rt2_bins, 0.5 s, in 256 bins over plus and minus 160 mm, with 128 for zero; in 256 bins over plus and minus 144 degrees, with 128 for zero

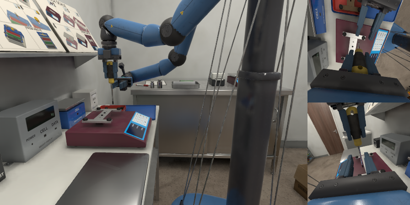R 487 -219 210, 34 94 -5, 94 -34 0, 34. L 509 -167 267, 1 0 -100, -97 24 -1, 31. Base. Camera 463 740 363, -16 -96 -25, -99 17 -1

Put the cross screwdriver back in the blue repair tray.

0 144 162 128 128 128 133 164 128 128 128 128 128 128 255 128 128 128
